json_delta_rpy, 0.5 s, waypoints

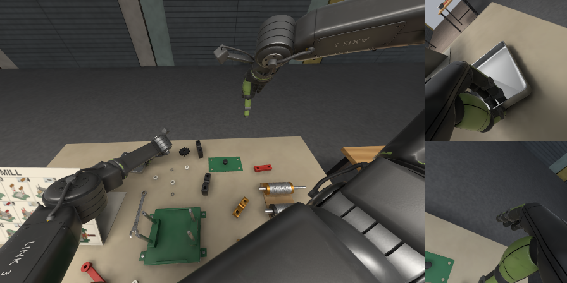R 413 -337 1152, 1 0 -100, 82 -57 0, 96, tips 15 -12 123, 21 106 124, 4 106 125, -13 107 122, -28 104 102. L 611 67 819, 9 14 -99, -55 -82 -17, 0, tips 15 -40 124, 24 -53 125, 6 -53 125, -10 -40 65, -21 -39 58. Base. Head -28 47. Camera 94 -40 1417, 60 -32 -73, -47 -88 0

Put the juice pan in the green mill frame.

{"right": {"position": {"x": -0.1, "y": 0.1, "z": 0.1}, "thumb": {"thumb_x": 0.0, "thumb_y": 0.1, "thumb_z": 0.0}, "index": {"index_x": 0.0, "index_y": -0.1, "index_z": 0.0}}, "left": {"position": {"x": 0.0, "y": -0.5, "z": 30.2}, "rotation": {"roll": 5.6, "pitch": -3.8, "yaw": -0.2}, "thumb": {"thumb_x": 6.0, "thumb_y": -36.5, "thumb_z": -21.8}, "index": {"index_x": -5.2, "index_y": 18.8, "index_z": -9.9}, "middle": {"middle_x": -1.0, "middle_y": 18.5, "middle_z": -11.0}, "ring": {"ring_x": 0.1, "ring_y": 0.1, "ring_z": -5.7}, "little": {"little_x": 1.3, "little_y": -0.4, "little_z": -4.0}}, "base": {"forward": 0.0, "left": -0.1, "turn_left": 0.0}}
